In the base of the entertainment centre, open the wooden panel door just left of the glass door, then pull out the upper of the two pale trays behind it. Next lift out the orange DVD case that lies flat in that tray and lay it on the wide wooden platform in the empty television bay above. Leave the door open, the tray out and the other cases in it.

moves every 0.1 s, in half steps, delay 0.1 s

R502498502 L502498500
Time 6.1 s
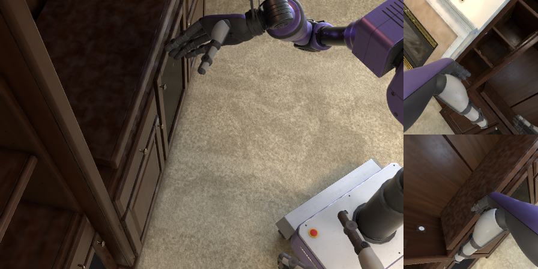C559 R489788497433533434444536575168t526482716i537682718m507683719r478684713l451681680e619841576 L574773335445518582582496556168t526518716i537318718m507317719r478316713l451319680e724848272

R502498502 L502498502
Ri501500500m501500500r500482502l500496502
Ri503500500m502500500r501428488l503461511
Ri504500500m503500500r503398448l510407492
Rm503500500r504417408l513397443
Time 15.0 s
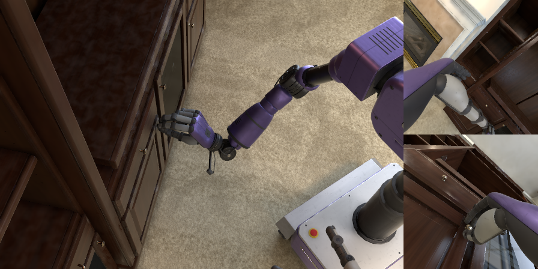C559 R460925514402500521500400500022t526554718i542603719m511602719r482570616l463568605e611886551 L574803335445518582582496556168t526518716i537318718m507317719r478316713l451319680e720883275

Ri500496500m500496500
Ri500495500m500496500
Ri500495500m500496500
Ri500495500m500496500
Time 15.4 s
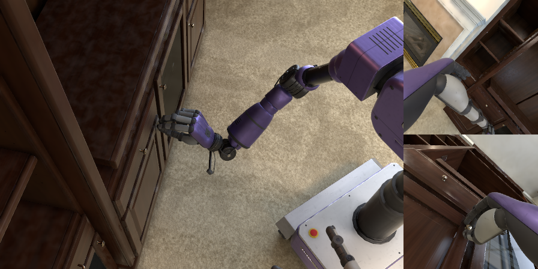C559 R460925514402500521500400500016t526555718i542597719m511597719r482570616l463568605e611886551 L574803335445518582582496556168t526518716i537318718m507317719r478316713l451319680e720883275

Ri499500500m500496500
Rt500507499i499498499m500499499r500500499l500500499
Rt501516496i498494497m500495497r500500495l500501496
Rt502524493i498489496m500491495l501501495
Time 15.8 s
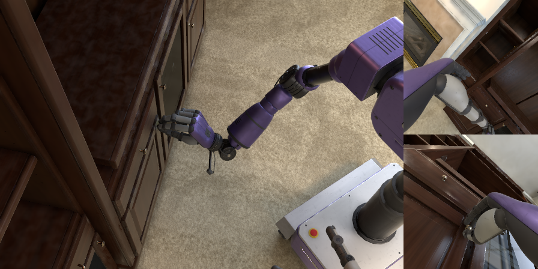C559 R460925514402500521500400500013t526556718i541596719m511595719r482570615l463568604e611886551 L574803335445518582582496556168t526518716i537318718m507317719r478316713l451319680e720883275

Rt502524493i498488496m499490495r500500495l502501496
R506496499t502524493i497487496m499489495r500501495l501501496
R512496497r500501495l501501496
R525496492r500501495l500501496
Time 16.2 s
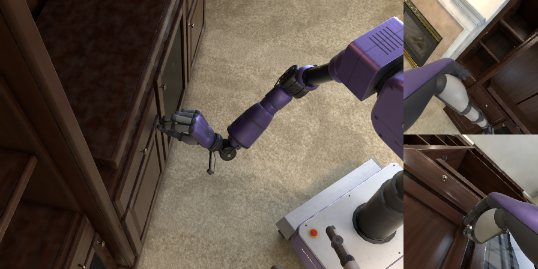C559 R460925514402500521500400500010t526558717i541594719m511594719r483571608l463570598e611886551 L574803335445518582582496556168t526518716i537318718m507317719r478316713l451319680e720883275

R539496488500502500500r500501495l500501496
R556496481500504500500
R567496476500504502500r500501495l500501496
R575498469500504504500
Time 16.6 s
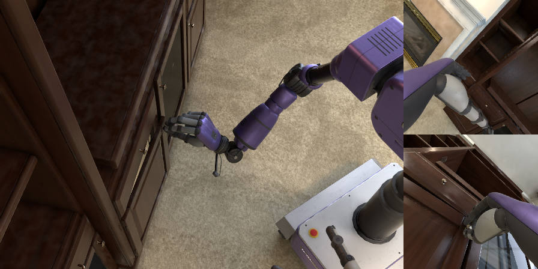C559 R469925511403501524499400500010t526558717i541594720m511594718r483572603l462572593e616886553 L574803335445518582583496556168t526518716i537318718m507317719r478316713l451319680e720883275

R582498464500504504500r499502497l500501497
R584498458500504502500
R585498454500504502500m500492497r499502498l500501499
R579498451500502504500r499503498
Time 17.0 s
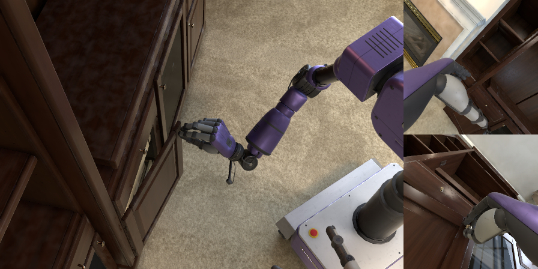C559 R486925503404502529498400500010t526557718i541594720m510593717r482573599l461573590e626889554 L574803335445518582583496556168t526518716i537318718m507317719r478316713l451319680e720883275

R573500451500500504500
R563500454500500504500
R550500461
R537500467500498502500t502526492i497487495m500495499
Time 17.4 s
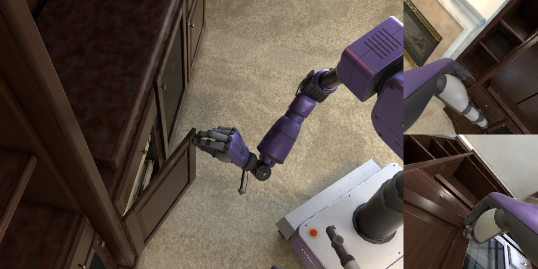C559 R501925494406500533499400499010t526557718i541595720m511592716r482575598l461574589e634893549 L574803335445518582583496556168t526518716i537318718m507317719r478316713l451319680e720883275

R526498476
R515498485
hold
R500500498
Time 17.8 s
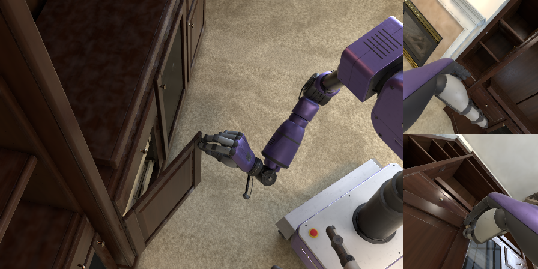C559 R506925490406500534500400499010t526557718i541595720m511592716r482575598l461574589e638895547 L574803335445518582583496556168t526518716i537318718m507317719r478316713l451319680e720883275

hold
Ri497486494m500496500
R500498498t501514496i499493497m500498500
R503498494t500501500i499500500m500499500l500500501
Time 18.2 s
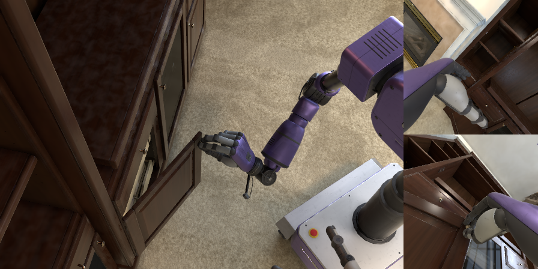C559 R506925490406499534500400499010t526557718i542595720m511592716r482575598l461574589e637895547 L574803335445518582582496556168t526518716i537318718m507317719r478316713l451319680e720883275

R505500492t500499500i499502500m500502500l500500501
R505500492t500498500i499503500m500503500l501500500
R505500494t500497500i500503500m500504501l501500500
R506498499500496500500t500493500i500511500m501512502r500499503l501499502
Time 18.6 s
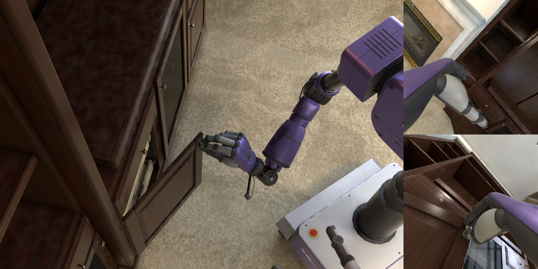C559 R508925489405500533500400500016t526554718i541598720m510594716r482576598l460574589e638894547 L574803335445518582582496556168t526518716i537318718m507317719r478316713l451319680e720883275

R517498510498492498500t500487500i500519500m500519502r501496509l502495505
R534500527498486496500t500482499i499518499m500528501r500498507l501498506
R550500545499478494500t500478499i500521499m500526501r501495507l502498509
R556498562499472494500t500476500i500526500m500527502r500496506l501499507
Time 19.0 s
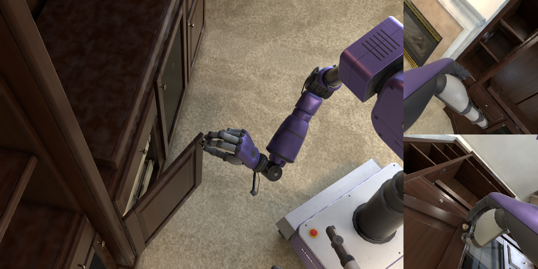C559 R512925491403503526497400501055t526537718i541618719m511620718r482573606l461570595e640892553 L574803335445518582583496556168t526518716i537318718m507317719r478316713l451319680e720883275

R545496573499470492500t500476500i501529500m500525501r500497506l501498506
R518496580499472492500t500487500l501500503
R483496577501478492500t500496500r500501503l501500503
R450496564501488494500i500502500r500501503
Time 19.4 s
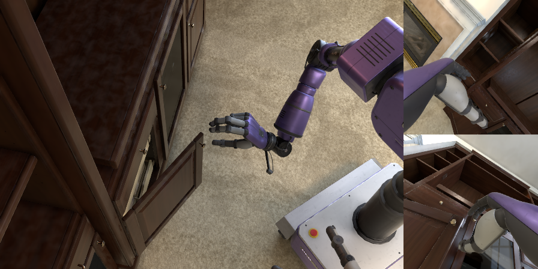C559 R519925505401512504488401501110t526512718i542649719m511649719r483569612l462569603e642874578 L574803335445517582583496556168t526518716i537318718m507317719r478316713l451319680e720883275

R427496545501494494500
R419496528501494492500r500501502
R419494508501492490500
R425496489501490490500
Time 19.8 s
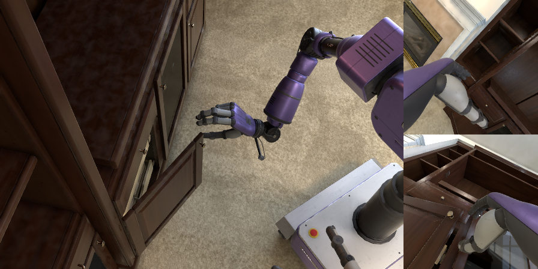C559 R504926513402518495482402499110t526513718i542650719m511650719r483570615l463569605e633864586 L574803335445518582582496556168t526518716i537318718m507317719r478316713l451319680e720883275

R442496474501490490500
R463496470501490492500 L502498502
R495496465503492492500
R526496456503494494500
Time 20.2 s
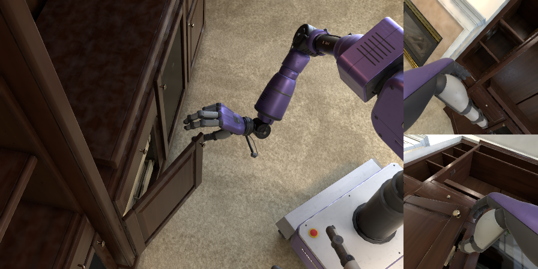C559 R493926507404524487476403497110t526513718i542650719m511650719r483570616l463569605e624860588 L574803335445518582582496556168t526518716i537318718m507317719r478316713l451319680e720883275

R549498446501494494500
R560498437501494494500
R567498430501492494500t503500500
R569498424501490494500
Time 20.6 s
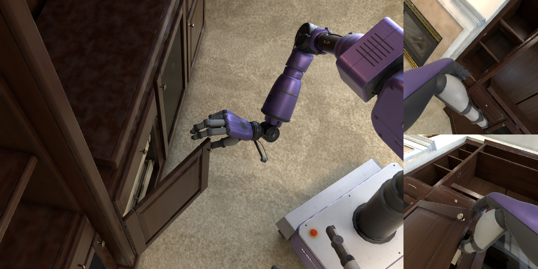C559 R504926494406530484471405494110t525513718i542650719m511650719r483570616l463569605e627859589 L574803335445518582583496556168t526518716i537318718m507317719r478316713l451319680e720883275

R570498420499490494500
R568498418499488494500
R564498416501486494500
R560498413501486492500
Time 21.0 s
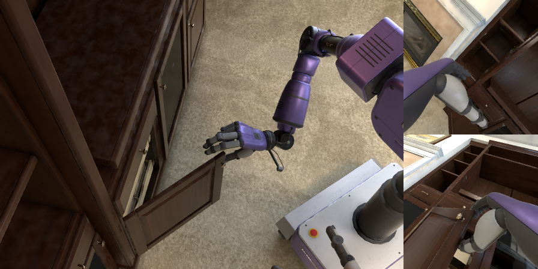C559 R519926476409535479466406492110t527513718i542650719m511650719r483570616l463569605e632862588 L574803335445518582583496556168t526518716i537318718m507317719r478316713l451319680e720883275

R555498409501486490500
R551498406501484490500
R545498404503482490500
R541498403503482490500
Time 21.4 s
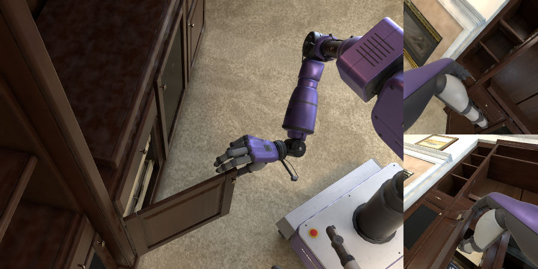C559 R531927456413542473460409487110t527513718i541650719m511650719r483570616l463569605e635867584 L574803335445518582582496556168t526518716i537318718m507317719r478316713l451319680e720883275

R540498401501482490500
R538498399501484490500
R534500399503484488500
R530498398503482488500e482534460
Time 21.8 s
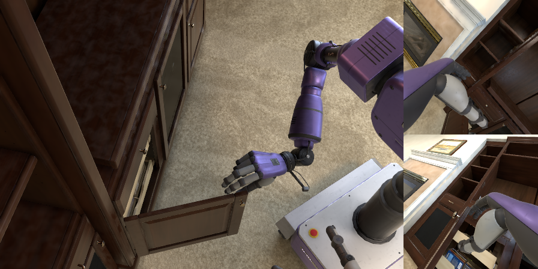C559 R539927434420549467455413480110t527513718i541650719m511650719r483570616l463569605e637873578 L574803335445518582582496556168t526518716i537318718m507317719r478316713l451319680e720883275

R526498396503482488500e476534456
R520498393503482490500
R514496397503482490500
R509498404503484490500
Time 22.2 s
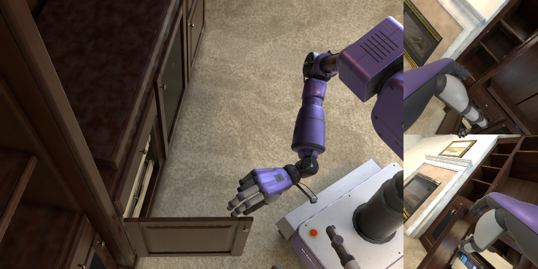C559 R545928411427557462450418472110t527513718i541650719m511650719r483570616l463569605e637882568 L575803335445518582582496556168t526518716i537318718m507317719r478316713l451319680e720883275

R504496414501486492500
R501496426501488494500
R500498438501488494500e466520457
R497498447501490494500e465516463
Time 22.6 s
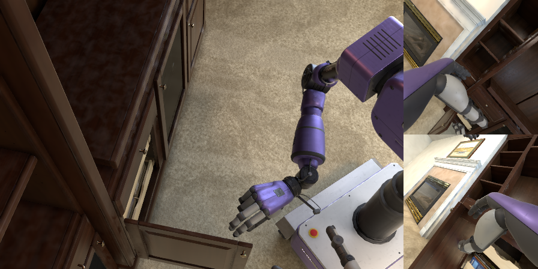C559 R546928394433562458448422466110t527513718i541650719m511650719r483570616l463569605e635889557 L575803335445518582582496556168t526518716i537318718m507317719r478316713l451319680e720883275

R496498459500492496500
R499498470500494498500
R500500482500496498500
hold
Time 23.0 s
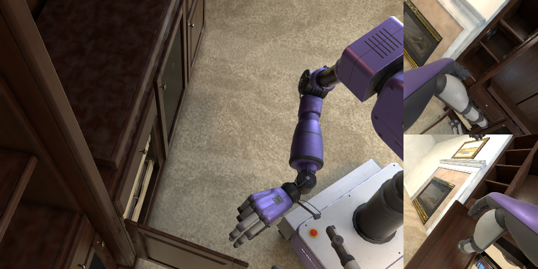C559 R546928385437564457447423463110t527513718i541650719m511650719r483570616l463569605e632892551 L574803335445518582582496556168t526518716i537318718m507317719r478316713l451319680e720883275

R498500500498498500500
R500500502
hold
hold
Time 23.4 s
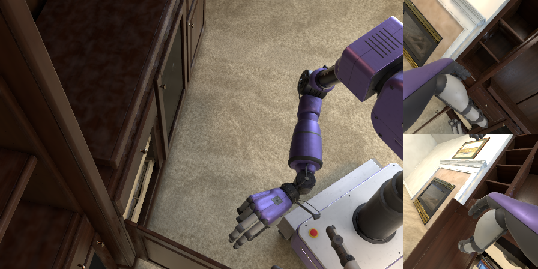C559 R546928385438564456447423463110t527513718i541650719m511650719r483570616l463569605e631892551 L574803335445518582582496556168t526518716i537318718m507317719r478316713l451319680e720883275

R502498500
hold
hold
hold
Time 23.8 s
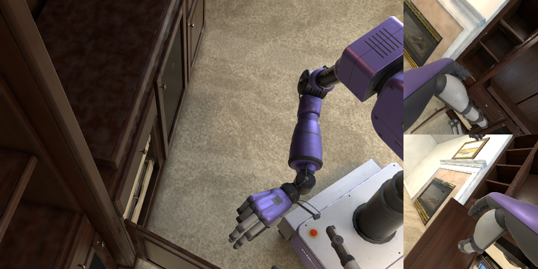C559 R546928384438564456447423463110t527513718i541650719m511650719r483570616l463569605e631892551 L574803335445518582582496556168t526518716i537318718m507317719r478316713l451319680e720883275

R484502519500504500500
R464506539502508498500
R446512559502512496500e483490512
R435516568502514496500t499500500e479488514
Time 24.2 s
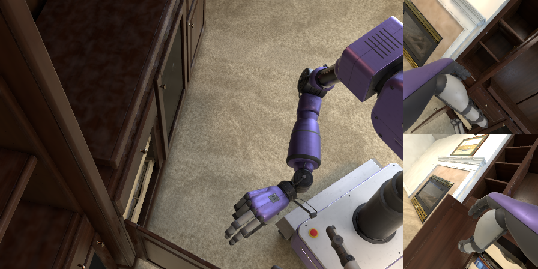C559 R541929390437565459445424464110t527513718i542650719m511650719r483570616l463569605e631891552 L575803335445518582583496556168t526518716i537318718m507317719r478316713l451319680e720883275

R431518572500516496500e481488512
R429518574502516498500
R431518574502516498500
R431518574502516498500
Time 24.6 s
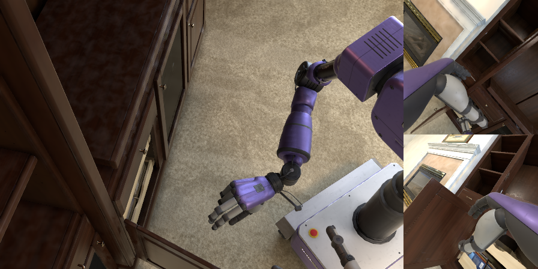C559 R525934406435568466439426470110t526513718i541650719m511650719r483570616l463569605e628887558 L575803335445518582583496556168t526518716i537318718m507317719r478316713l451319680e720883275

R431518574502518498500e482496500
R431518572504518498500
R431518572504518496500
R431518574504518496500e482500494
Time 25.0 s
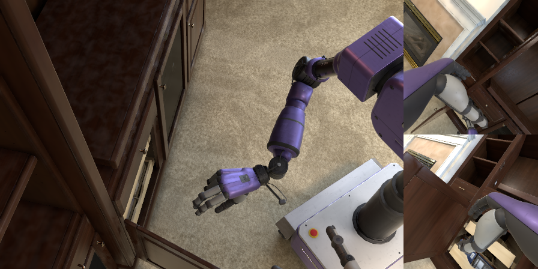C559 R510938422433570474434428476110t526513718i541650719m511650719r483570616l463569605e625884562 L574803335445518582582496556168t526518716i537318718m507317719r478316713l451319680e720883275

R431516574504518498500e478500494
R429518572504518498500e479502490
R427516569502518498500e477504486
R425516567502518496500e474504481
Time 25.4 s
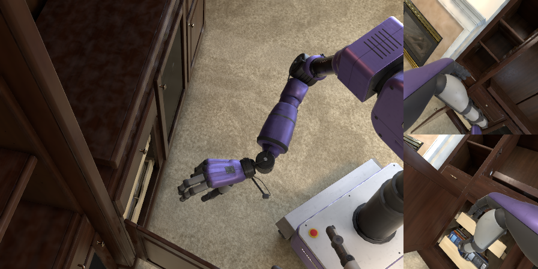C559 R494943437433572482430431483110t526513718i541650719m511650719r483570616l463569605e622882564 L574803335445518582582496556168t526518716i537318718m507317719r478316713l451319680e720883275

R420516563502516496500e470506475
R414512556502516498500e465510467
R411512550502516498500e458514460
R410512542502516496500e454516451
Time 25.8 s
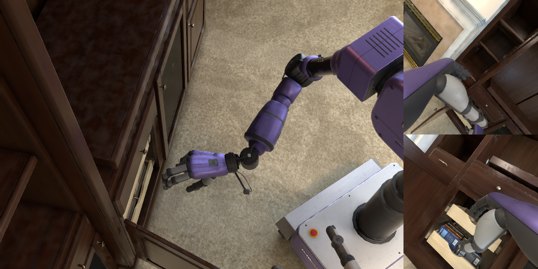C559 R476947451434574490427433490110t526513718i541650719m511650719r483570616l463569605e617881562 L575803335445518582582496557168t526518716i537318718m507317719r478316713l451319680e720883275

R406510537502516496500e451516447
R406508535502514496500e447514445
R411508532502512498500e449510445
R417506528500510498500e451508447
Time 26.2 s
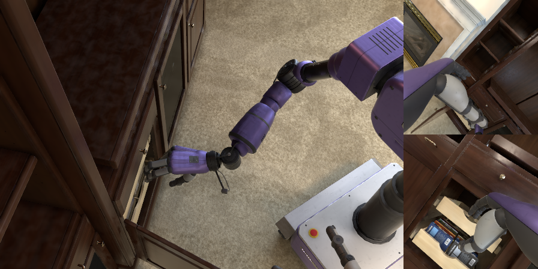C559 R456950459436576497424435497110t526513718i541650719m511650719r483570616l463569605e608882555 L574803335445518582582496557168t526518716i537318718m507317719r478316713l451319680e720883275

R427506523500508500500e454506451
R440508516e460506456
R451514509
R461522508
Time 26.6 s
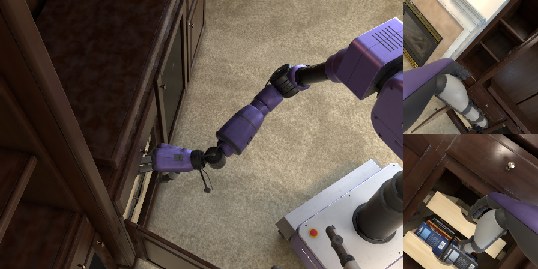C559 R441953464436577500423436501110t526513718i541650719m511650719r483570616l463569605e599882548 L574803335445518582582496557168t526518716i537318718m507317719r478316713l451319680e720883275

R473536505
R486544503
R498544500
R506536497
